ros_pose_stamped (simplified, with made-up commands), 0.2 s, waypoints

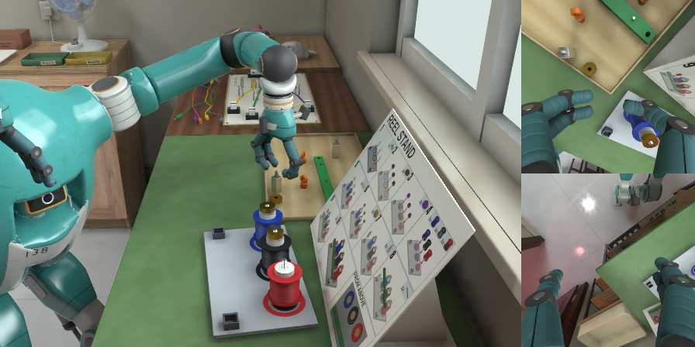R 379 -223 280, 0 0 -100, 0 100 0, 126, tips 0 -75 146, 12 74 147, -12 74 147. L 485 319 107, 0 0 -100, 93 -37 0, 37, tips 0 28 130, 12 -27 131, -12 -27 130. Base. Camera 1009 -551 628, -49 74 -46, 84 54 -2
right_pose: {position: {x: 0.3787, y: -0.2227, z: 0.2799}, orientation: {x: 0.000, y: 1.000, z: 0.000, w: 0.001}}
right_gripper: {position: 0.1261}
right_thumb: {thumb_x: 0.0000, thumb_y: -0.0749, thumb_z: 0.1456}
right_index: {index_x: 0.0115, index_y: 0.0736, index_z: 0.1467}
right_middle: {middle_x: -0.0115, middle_y: 0.0736, middle_z: 0.1467}
left_pose: {position: {x: 0.4848, y: 0.3189, z: 0.1065}, orientation: {x: 0.827, y: 0.562, z: 0.000, w: 0.000}}
left_gripper: {position: 0.0374}
left_thumb: {thumb_x: 0.0000, thumb_y: 0.0278, thumb_z: 0.1297}
left_index: {index_x: 0.0115, index_y: -0.0266, index_z: 0.1308}
left_middle: {middle_x: -0.0115, middle_y: -0.0268, middle_z: 0.1303}
base: {forward: 0.0000, left: 0.0000, turn_left: 0.000}

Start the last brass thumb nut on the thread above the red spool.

right_pose: {position: {x: 0.3786, y: -0.2227, z: 0.2800}, orientation: {x: 0.000, y: 1.000, z: 0.000, w: 0.001}}
left_pose: {position: {x: 0.4777, y: 0.3328, z: 0.1035}, orientation: {x: 0.723, y: 0.690, z: 0.000, w: 0.000}}
left_thumb: {thumb_x: 0.0000, thumb_y: 0.0277, thumb_z: 0.1297}
left_index: {index_x: 0.0115, index_y: -0.0269, index_z: 0.1309}
left_middle: {middle_x: -0.0115, middle_y: -0.0267, middle_z: 0.1304}
base: {forward: -0.0001, left: 0.0000, turn_left: 0.000}
